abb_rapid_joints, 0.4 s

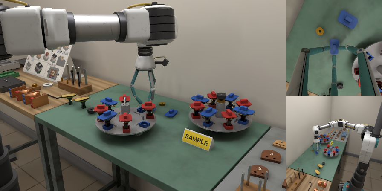R joints 92 26 -101 73 -88 79 32, 615 -71 38, 0 0 -100, -97 -25 0, 32, tips 0 -22 199, 19 11 200, -19 11 199. Torso joints 326. Base. Camera -134 -880 496, 63 69 -36, 73 -68 -3
MoveAbsJ [92.1,26.3,-101.3,72.8,-87.6,78.6,31.8], vmax, fine, tool0;
g_MoveTo 31.6;
Set_thumb [0.0,-22.3,199.4];
Set_index [19.2,11.1,199.5];
Set_middle [-19.3,10.8,199.1];
Set_torso [326.0];
Set_base [0.0,0.0,0.0];

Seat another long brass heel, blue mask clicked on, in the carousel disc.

MoveAbsJ [91.1,26.2,-101.6,72.6,-88.3,77.5,31.9], vmax, fine, tool0;
g_MoveTo 22.2;
Set_thumb [0.0,-17.3,199.4];
Set_index [14.9,7.9,199.6];
Set_middle [-15.3,8.8,199.1];
Set_base [0.0,0.1,0.0];
